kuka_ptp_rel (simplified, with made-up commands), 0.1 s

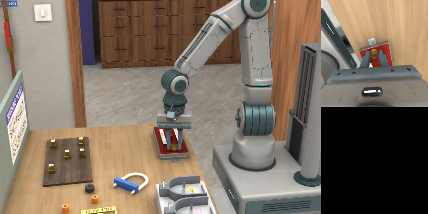R joints -81 -10 -73 140 -14 44 -59, 342 14 44, 0 0 -100, 98 -22 0, 25. Torso joints 429. Base. Camera 578 1313 737, -13 -91 -39, -99 14 0

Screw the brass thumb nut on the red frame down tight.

PTP_REL {A1 3.70, A2 0.68, A3 3.27, A4 0.16, A5 1.16, A6 -0.36, A7 11.21}
GRIP(0.4)
